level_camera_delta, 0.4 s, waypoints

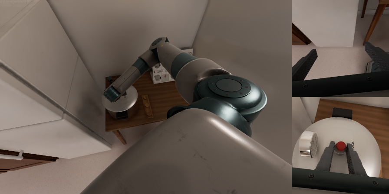R -204 646 486, -13 76 63, 98 1 19, 31. L -450 714 -146, -24 75 62, 94 0 35, 128. Base. Head -44 56. Camera 1634, 0 83 56, 100 0 0

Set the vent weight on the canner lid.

R500510500500500500469 L500500500 B500500500
